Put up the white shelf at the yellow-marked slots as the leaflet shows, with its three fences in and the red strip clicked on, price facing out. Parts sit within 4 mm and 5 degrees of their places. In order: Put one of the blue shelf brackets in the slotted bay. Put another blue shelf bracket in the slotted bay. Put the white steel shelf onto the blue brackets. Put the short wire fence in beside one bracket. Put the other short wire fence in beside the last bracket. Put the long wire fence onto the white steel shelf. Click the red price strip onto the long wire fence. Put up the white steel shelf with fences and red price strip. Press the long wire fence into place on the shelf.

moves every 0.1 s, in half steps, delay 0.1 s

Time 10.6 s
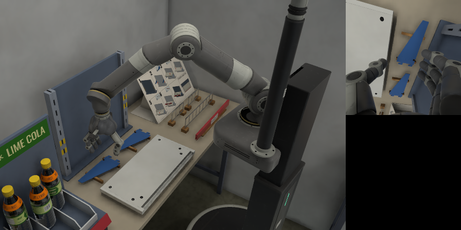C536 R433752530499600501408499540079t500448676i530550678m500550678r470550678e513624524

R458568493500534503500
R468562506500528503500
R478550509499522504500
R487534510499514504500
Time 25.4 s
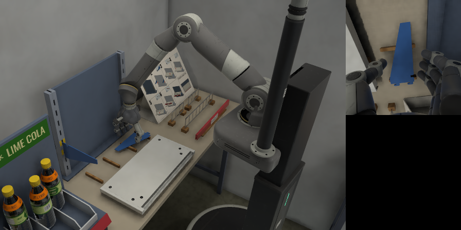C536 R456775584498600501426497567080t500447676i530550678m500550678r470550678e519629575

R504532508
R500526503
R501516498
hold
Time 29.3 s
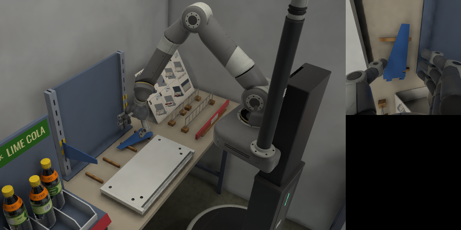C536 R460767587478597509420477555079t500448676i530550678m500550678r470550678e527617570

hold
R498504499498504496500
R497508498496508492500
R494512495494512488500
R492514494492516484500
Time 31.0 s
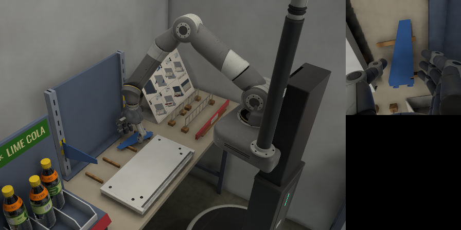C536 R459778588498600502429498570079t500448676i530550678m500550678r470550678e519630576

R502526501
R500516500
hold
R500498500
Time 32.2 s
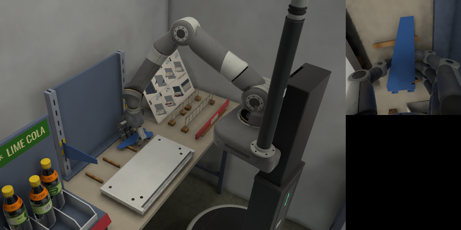C536 R459783588498600502429497570055t500459676i530534678m500538678r470542678e517633576

Rr500484497
Rt500524493i500489497m500485497r500481496
Ri500489498
hold
hold
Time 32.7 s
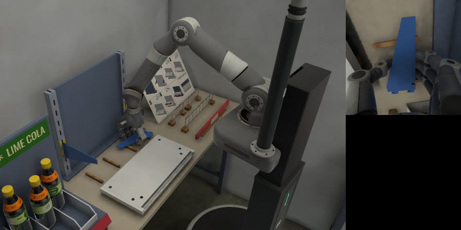C536 R459783588498600502429497571053t500461675i530534677m500538678r470542678e517633577

hold
hold
R500496500
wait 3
Rt500512498i500495499m500492499r500490499
Rt500499500i500499500m500499500r500499500
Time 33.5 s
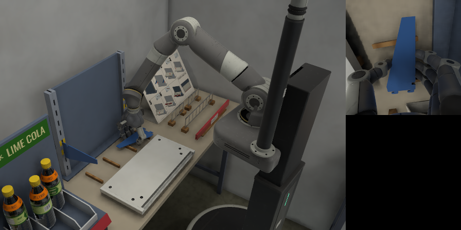C536 R459783588498600502429497571053t500461675i530534677m500538678r470542678e517633577

Rt500499500i500502500m500502500r500502500
Rt500498500i500503500m500503500r500503500
Rt500498500i500504500m500504500r500504500
hold
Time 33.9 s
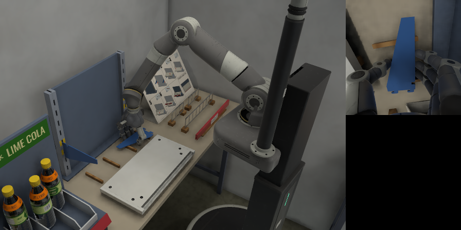C536 R459783588498600502429497571058t500458676i530536677m500540678r470544678e517633577

Rr500501500
Ri500503500r500497500
Rt500499500i500504500
R500496500
Rt500508500i500492501m500492500r500493500
Rt500511501i500489501m500488501r500488500
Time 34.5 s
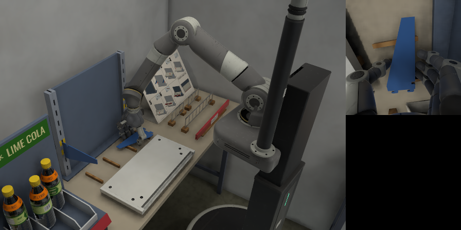C536 R459783588498600502429497570062t500457676i530540677m500542678r470543678e517633576

Rt500507501i500494501m500493501r500497500
Rt500507498i500501499m500499499r500495499
Rt500518495i500498498m500495498r500491498
Rt500525492i500492497m500490497r500486497
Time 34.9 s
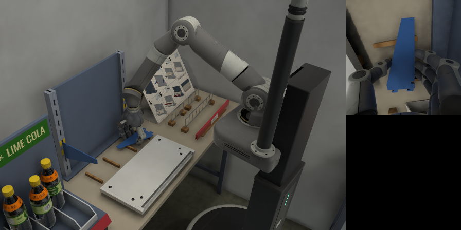C536 R459782588498600502429497570055t500460676i530535678m500538679r470542679e517633576

Rm500488497r500485497
Rt500525492i500488497m500485496r500481496
Rt500525493i500488498m500485497
hold
Ri500489498
Rt500513497i500495499m500493499r500491499
Rt500500499i500500499m500499500r500499500
Rt500498500i500502500m500501500r500501500
Rt500498500i500503500m500503500r500503500
Rt500497500i500504500m500504500r500504500
hold
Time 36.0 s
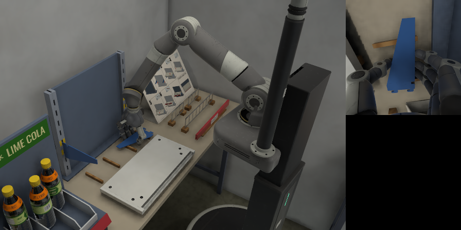C536 R459782588498600502429497571057t500459675i530536677m500539678r470543679e517633576

Rm500502500r500501500
Rt500498500i500503500r500498500
Ri500503500
R500502500r500497499
Rt500508501i500492501m500492500r500492500
Rt500512501i500489501m500488500r500488500
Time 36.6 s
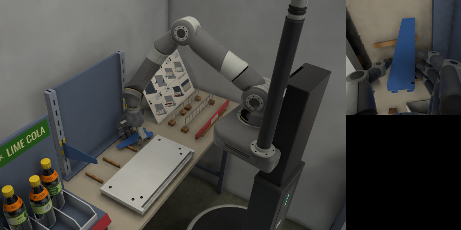C536 R459782588498600502429497571063t500456675i530541677m500542678r470544678e517633576

Rt500507500i500494501m500493500r500499500
Rt500507498i500501499m500499499r500496499
Rt500517495i500497498m500494498r500491497
Rt500524492i500492497m500489497r500486497
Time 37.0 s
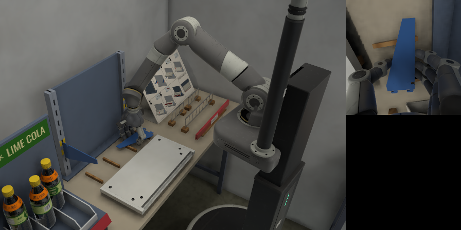C536 R459783588498600502429497570055t500460676i530535678m500538678r470542679e517633576

hold
Rt500525493i500488498m500485497r500482497
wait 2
R502476501502500501500m500485497
R503454500503500502500
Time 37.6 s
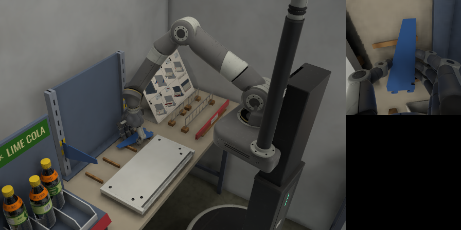C536 R459782588498600502429497571052t500462675i530534678m500538678r470541678e517633576

R506436499506494509500
R508434499508488516500
R512448501512484521500
R515470504512480524500
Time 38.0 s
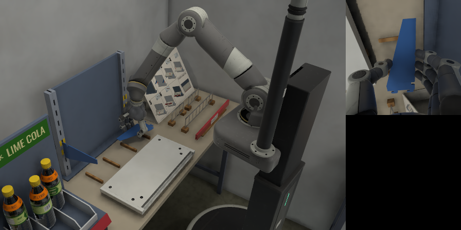C536 R460769588488599507426486566052t500462675i530534678m500538678r470541678e523622573

R514480501512478527500
R514482501512476527500
R516482502514476525500
R515482504513476522500
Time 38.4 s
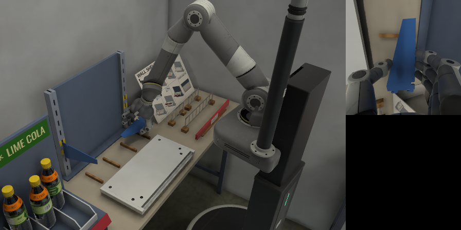C536 R463765589467594512420465550052t500462675i530534678m500537678r470541678e529613566

R513482502513476522500
R515482504512474524500
R515482504512472524500
R514482505512472521500e499502502
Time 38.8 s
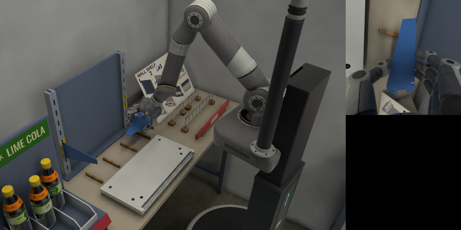C536 R466761589448585512421447530052t500462676i530534678m500537678r470541678e529610559

R514484505510472520500
R514484505507472520500
R515482506504470521500
R515482506503468520500
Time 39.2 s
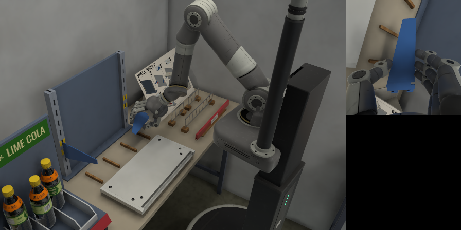C536 R468757590434575504426434509052t500462676i530534678m500537678r470541678e529610563

R514482508498468519500
R511480508496468519500
R511480508494468518500
R512482507490468517500
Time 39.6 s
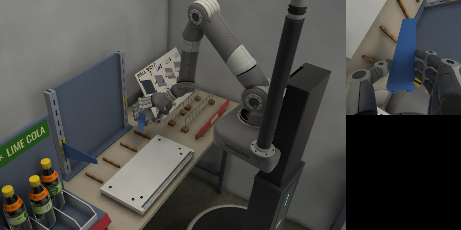C536 R471753591425564486436423493052t500462676i530534678m500537678r470541678e533613574

R512482507487468518500
R513484510485468516500
R511484508484470515500e510538553
R510484507482470517500e509542552
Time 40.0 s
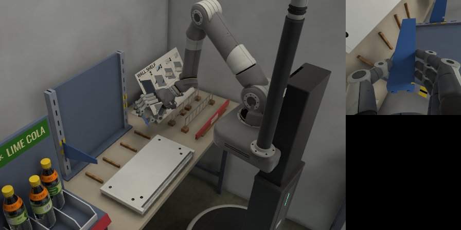C536 R474749592424552462449415487052t500462676i530534678m500537678r470541678e537618586

R508486509481472518500
R508486513480474517500
R506488515478474519500
R505492514478476519500
